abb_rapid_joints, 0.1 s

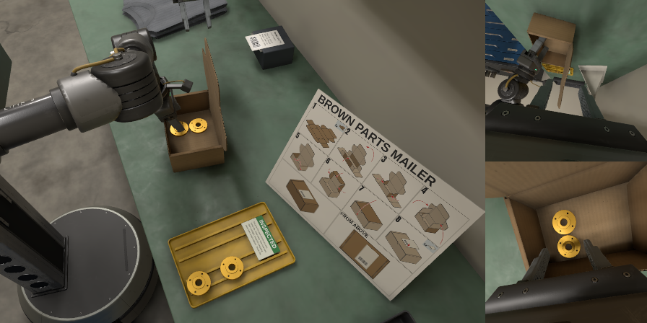R joints 91 -11 -114 87 -64 -15 8, 504 76 61, 29 8 -95, 0 -100 -8, 67. L joints 91 46 -93 77 -55 44 45, 607 234 245, -1 -79 -61, 100 0 0, 50. Torso joints 814. Base. Camera 520 -661 899, 13 54 -83, 97 -23 0
T_ROB_R: MoveAbsJ [90.6,-11.0,-113.7,86.6,-63.8,-15.3,8.3], vmax, fine, tool0;
T_ROB_R: g_MoveTo 66.6;
T_ROB_L: MoveAbsJ [91.1,46.2,-92.6,77.1,-54.6,43.9,45.0], vmax, fine, tool0;
T_ROB_L: g_MoveTo 50.0;
Set_torso [814.2];
Set_base [0.0,0.0,0.0];

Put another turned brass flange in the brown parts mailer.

T_ROB_R: MoveAbsJ [96.1,-7.5,-109.7,93.3,-67.8,-12.8,11.1], vmax, fine, tool0;
T_ROB_R: g_MoveTo 67.6;
T_ROB_L: MoveAbsJ [91.1,46.0,-92.7,77.0,-54.6,43.9,45.1], vmax, fine, tool0;
